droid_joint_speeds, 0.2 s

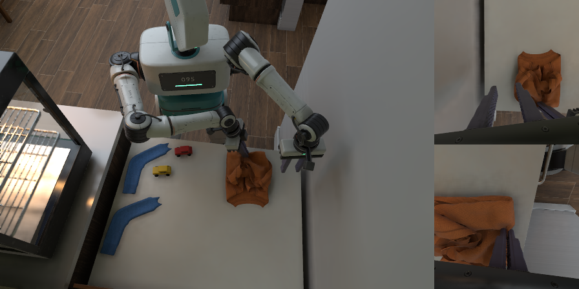R joints 96 -10 -99 95 -98 61 37, 326 215 752, 12 35 -93, -95 30 0, 4. L joints 142 -17 140 84 36 76 142, 488 331 932, 0 0 -100, -3 -100 0, 40. Torso joints 195. Base. Camera 882 26 1829, -49 6 -87, 9 100 1

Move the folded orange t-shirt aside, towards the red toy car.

[0.01, 0.00, 0.02, 0.01, 0.01, 0.01, 0.00, 1.00, 0.00, 0.00, 0.00, 0.00, 0.00, 0.00, 0.00, 0.69, 0.000, 0.000, 0.000, 0.00]
